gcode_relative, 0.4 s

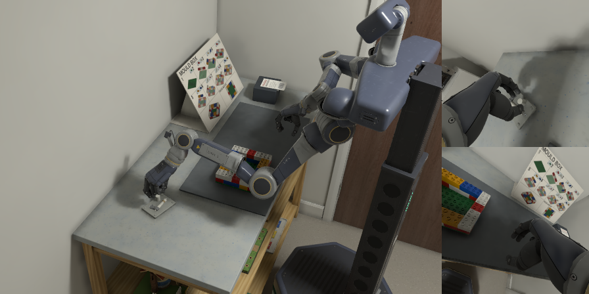R 350 -45 111, 0 1 -100, 100 0 0, 40, tips 15 20 124, 24 75 126, 6 74 125, -10 40 66, -21 39 60. L 585 486 50, 0 0 -100, -45 -89 0, 24, tips 15 -28 124, 24 -66 126, 6 -66 125, -10 -40 66, -21 -39 59. Base. Camera -300 1441 1269, 43 -66 -62, -83 -56 3

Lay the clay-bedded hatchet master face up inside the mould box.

T1 G91 G1 X0.0 Y0.0 Z0.0 A0.0 B0.0 C0.0 S39.8
T2 G91 G1 X-0.9 Y-0.4 Z-5.5 A0.0 B0.0 C0.0 S23.7
